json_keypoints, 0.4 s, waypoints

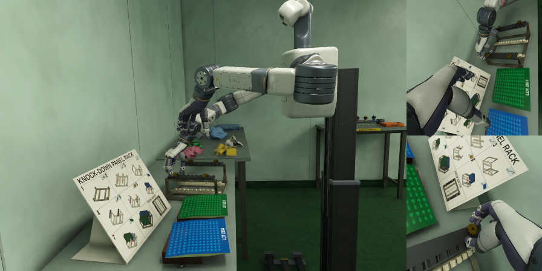R 617 19 955, -1 -1 -100, 80 60 -1, 33, tips 15 22 124, 24 70 125, 6 71 125, -10 40 64, -22 39 58. L 476 294 1174, 0 -1 -100, -64 77 -1, 96, tips 15 12 123, 21 -106 124, 4 -106 125, -13 -107 122, -28 -104 102. Base. Camera 358 1312 1336, 10 -98 -16, -99 -9 -5
{"right": {"points": [617.7, 20.3, 1075.0, 595.4, 3.0, 955.4, 637.8, 35.2, 954.6], "thumb": [14.6, 22.2, 124.2], "index": [23.7, 70.5, 125.0], "middle": [6.5, 70.6, 125.2], "ring": [-9.7, 40.2, 63.8], "little": [-21.6, 39.4, 58.0]}, "left": {"points": [476.2, 294.9, 1294.3, 439.2, 338.8, 1174.0, 513.5, 249.7, 1174.5], "thumb": [15.1, 12.0, 123.1], "index": [21.1, -105.7, 124.2], "middle": [4.0, -106.2, 125.3], "ring": [-12.5, -106.9, 121.5], "little": [-28.1, -104.4, 102.2]}, "base": [0.0, 0.0, 0.000]}

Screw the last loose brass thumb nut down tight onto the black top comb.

{"right": {"points": [618.5, 19.0, 1076.1, 608.5, -5.7, 956.1, 628.2, 43.6, 956.1], "thumb": [14.7, 22.3, 124.2], "index": [23.6, 70.6, 125.0], "middle": [6.0, 70.8, 124.8], "ring": [-9.7, 40.2, 66.2], "little": [-21.3, 39.3, 58.9]}, "left": {"points": [476.5, 294.8, 1294.1, 439.4, 338.7, 1173.9, 513.7, 249.6, 1174.4]}, "base": [0.0, -0.1, 0.000]}
